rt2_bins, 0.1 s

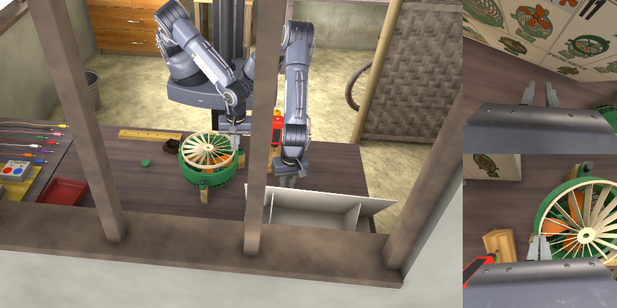R 469 91 150, 0 0 -100, 9 -100 0, 2. L 583 279 92, 0 0 -100, 26 -97 0, 20. Base. Camera 1511 174 1085, -73 -7 -68, -10 99 1

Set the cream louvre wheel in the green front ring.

0 128 128 126 128 128 128 254 128 128 128 128 128 128 208 128 128 128
